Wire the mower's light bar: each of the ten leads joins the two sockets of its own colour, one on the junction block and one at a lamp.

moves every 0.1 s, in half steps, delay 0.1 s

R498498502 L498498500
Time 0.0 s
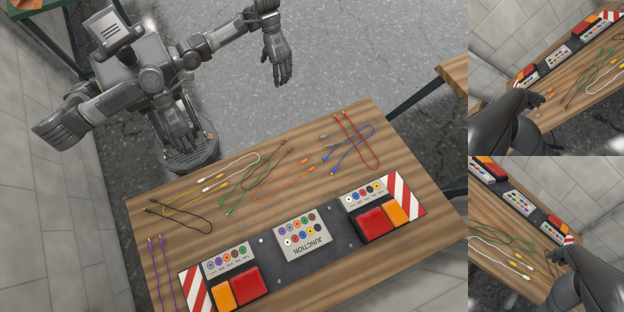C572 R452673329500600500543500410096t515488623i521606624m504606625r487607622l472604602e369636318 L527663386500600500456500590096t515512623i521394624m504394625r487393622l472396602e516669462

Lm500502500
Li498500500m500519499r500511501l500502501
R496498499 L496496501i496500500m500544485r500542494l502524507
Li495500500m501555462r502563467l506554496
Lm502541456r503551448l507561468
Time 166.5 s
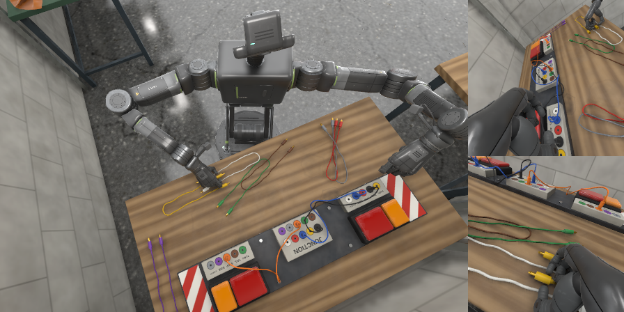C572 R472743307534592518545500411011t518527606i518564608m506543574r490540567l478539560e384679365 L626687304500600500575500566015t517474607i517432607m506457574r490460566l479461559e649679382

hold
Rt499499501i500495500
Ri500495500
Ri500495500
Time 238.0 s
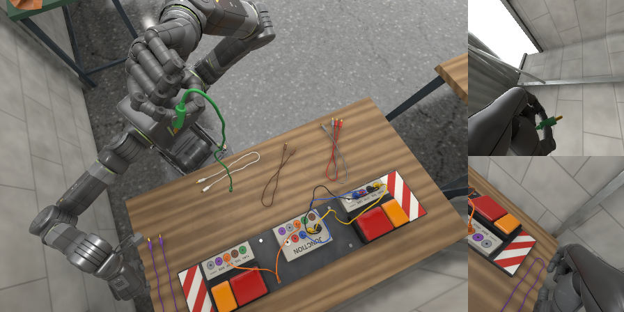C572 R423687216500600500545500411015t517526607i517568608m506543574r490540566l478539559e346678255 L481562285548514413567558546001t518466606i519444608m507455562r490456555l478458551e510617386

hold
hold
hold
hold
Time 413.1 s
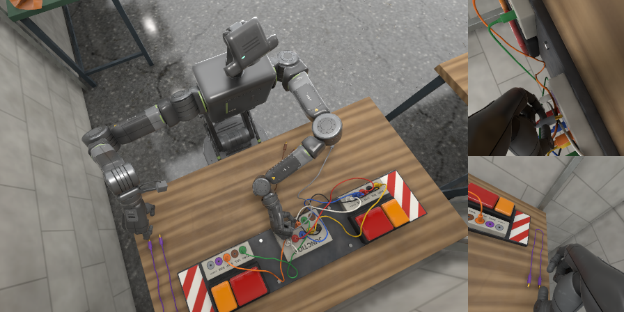C572 R423687257500600500501500400015t517526607i517568608m506543574r490540566l478539559e372678326 L550722248588533465538497592000t516464605i519442607m506455562r489456556l478458551e575674333

L501508508
L499508508
L495508505
L496508503
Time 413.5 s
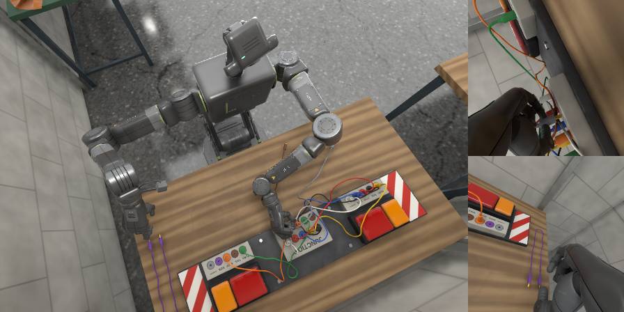C572 R423687257500600500501500400015t517526607i517568608m506543574r490540566l478539559e372678326 L550722249588532465538497592000t516463605i518442607m506455562r489456556l478458551e575674333

L498508502
L502502498t506477486i506524480
L504500499t506477485
L504502501t506475484i506525478
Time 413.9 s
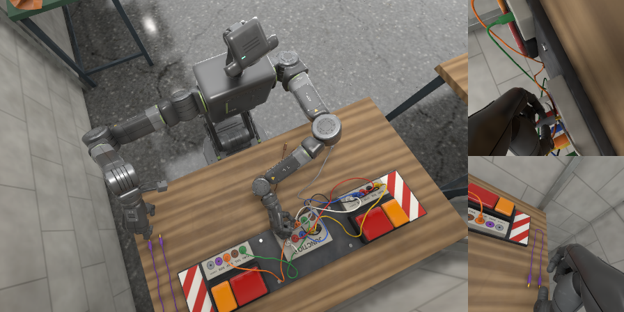C572 R423687257500600500501500400015t517526607i517568608m506543574r490540566l478539559e372678326 L549723249588533465538497592000t516464605i519442607m506455562r489456556l478458551e575675332

L501504504
L501504504
hold
hold
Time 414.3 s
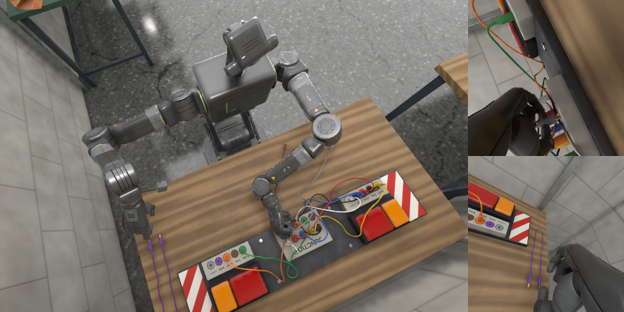C572 R423687257500600500501500400015t517526607i517568608m506543574r490540566l478539559e372678326 L550723249588533465538497592000t517463605i519442607m506455562r489456556l478458551e575675332

hold
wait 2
L501500506
L499496508
hold
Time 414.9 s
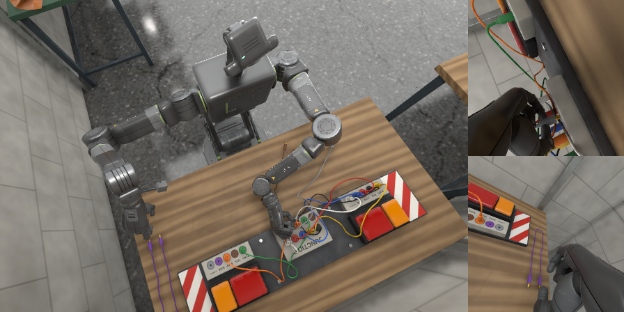C572 R423687257500600500501500400015t517526607i517568608m506543574r490540566l478539559e372678326 L550723249588533465538497592000t517463605i519442607m506455562r489456556l478458551e575675333

hold
hold
L501494504
L501492504
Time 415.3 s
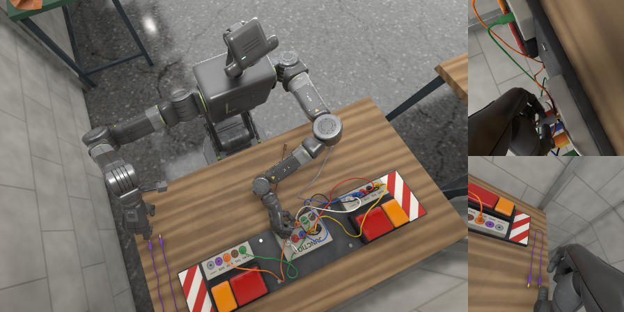C572 R423687257500600500501500400015t517526607i517568608m506543574r490540566l478539559e372678326 L549722249588533465538497592000t517463605i519442607m506455562r489456556l478458551e575675333

L501490504
L499490504
L497492504t505479488i506522482
L495496505t504483491i505519485m500500498r500499498l500499499
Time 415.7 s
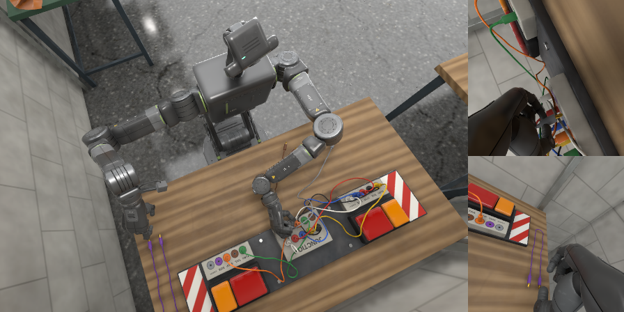C572 R423687257500600500501500400015t517526607i517568608m506543574r490540566l478539559e372678327 L549721250588533465538497592000t518463605i519442607m506455562r489456556l478458551e576674333

L491498507t503487494i504516488
L487498508t502490497i503513491m500500499r500500499e486494496
Lm500500501
L497496506
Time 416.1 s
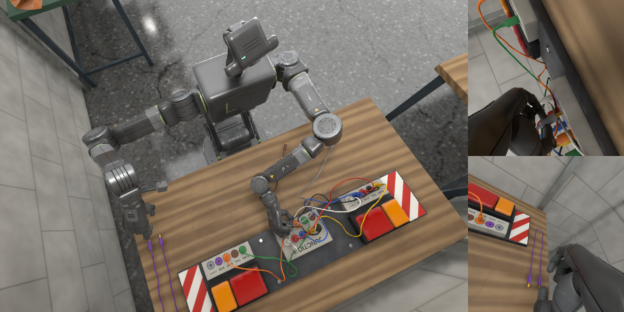C572 R423687257500600500501500400015t517526607i517568608m506543574r490540566l478539559e372678327 L548721251588533465538497592001t520465606i519442607m507455561r490456554l478457550e574673332

Lt501488495r500500501l501501501
L504498501
L506500499
L508500497
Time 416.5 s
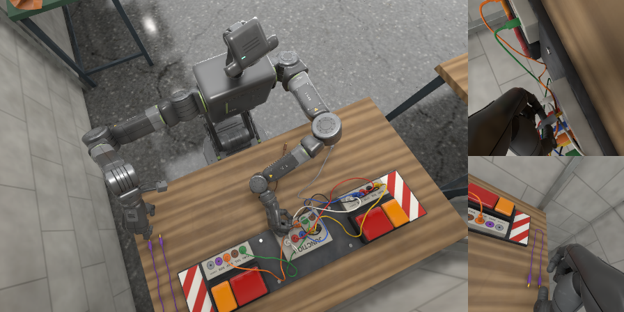C572 R423687257500600500501500400015t517526607i517568608m506543574r490540566l478539559e372678327 L547721251588533465538497592001t520465607i519442607m506454562r490456555l478458550e574673332

L510498499
L510498499
L508498499
L506498499
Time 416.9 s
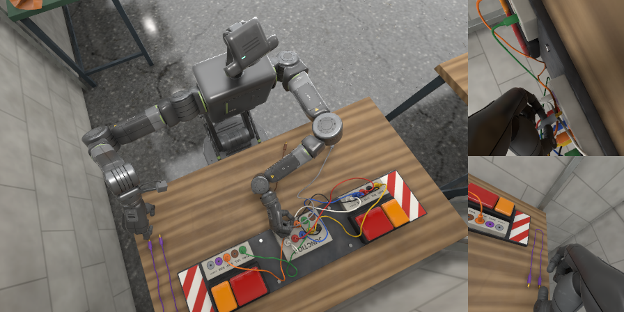C572 R423687257500600500501500400015t517526607i517568608m506543574r490540566l478539559e372678327 L549721250588533465538497592001t520465607i519442607m506454562r490456555l478458551e575673333

hold
hold
Lt501488494m500500501
hold
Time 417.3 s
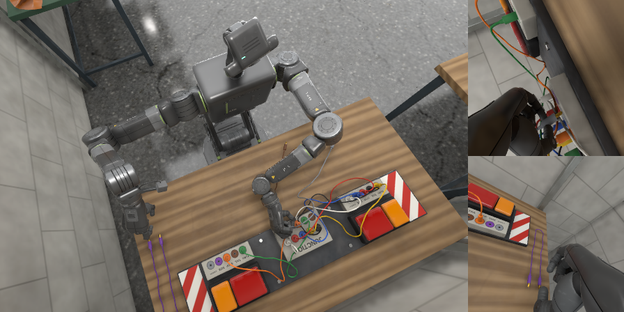C572 R423687257500600500501500400015t517526607i517568608m506543574r490540566l478539559e372678327 L549721250588533465538497592001t520465607i519442607m506454562r490456555l478458551e575673333

hold
L499494506
L495492507
L490492511
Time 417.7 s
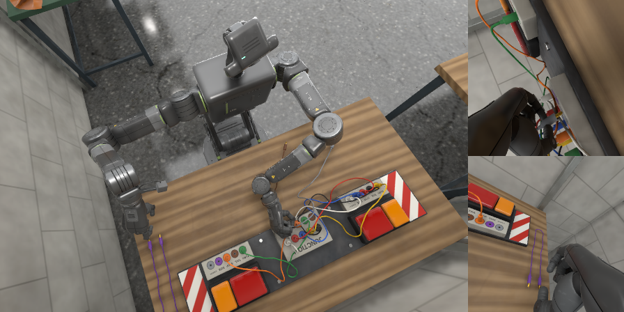C572 R423687257500600500501500400015t517526607i517568608m506543574r490540566l478539559e372678327 L549721250588533465538497592001t520465607i519442607m506454563r490456555l478458551e575673333

L486494512
L489496511
L495500505
hold
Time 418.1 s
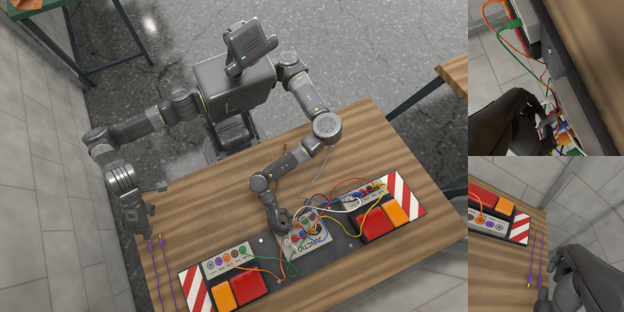C572 R423687257500600500501500400015t517526607i517568608m506543574r490540566l478539559e372678327 L547720252588533465538497592001t520465607i519442607m506454563r490456555l478458551e574673332

hold
Lt500488494
hold
hold
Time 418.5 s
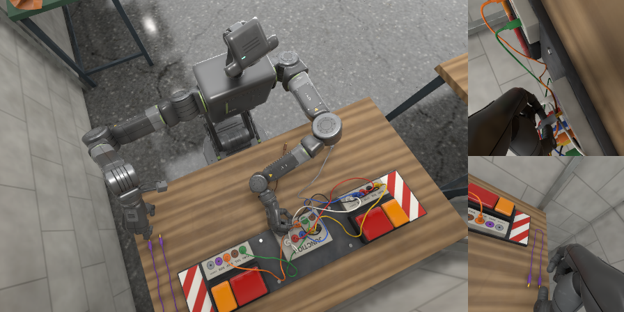C572 R423687257500600500501500400015t517526607i517568608m506543574r490540566l478539559e372678327 L547721251588533465538497592001t519465607i519442607m506454563r490456555l478458551e574673332

L502498500507502505500
L504498497515502512500
L509498495518502517500
L508500497518504517500
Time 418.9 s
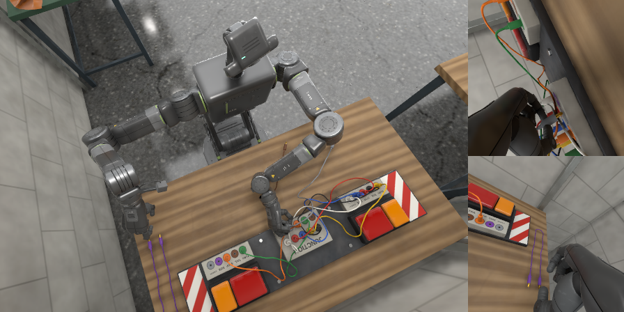C572 R423687257500600500501500400015t517526607i517568608m506543574r490540566l478539559e372678327 L547721251585542467540492591001t519465607i519442607m506454563r490456555l478458551e576673333

L506500499
L504498499503500504500
L508498499
L510498497500500500500
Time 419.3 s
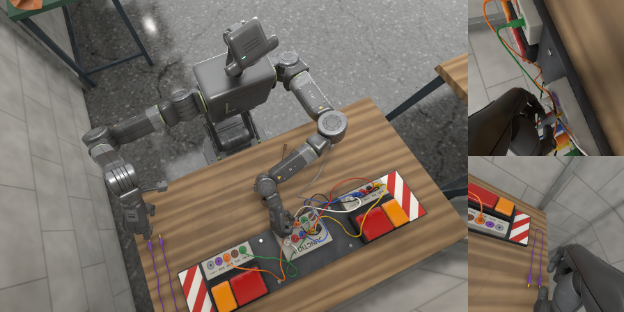C572 R423687257500600500501500400015t517526607i517568608m506543574r490540566l478539559e372678327 L548722250582547469541489591001t519465607i519442607m506454563r490456555l478458551e578673334

L514498498
L512496498
L510496497
L508498499
